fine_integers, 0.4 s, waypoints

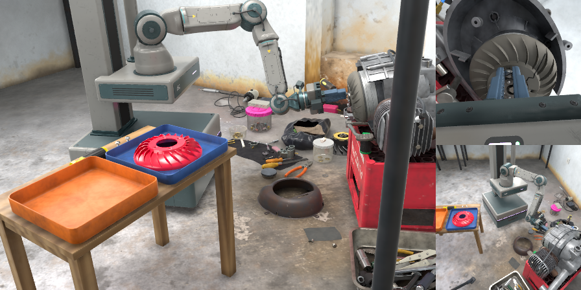R 751 28 409, 98 12 17, -12 -35 93, 12. Base. Camera 744 -1590 952, -25 87 -42, 97 25 -6
75087,2844,40939,12718,10218,16432,1239,0,0,0

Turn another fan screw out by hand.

75066,2476,40897,11739,10798,15235,854,-4,0,-2
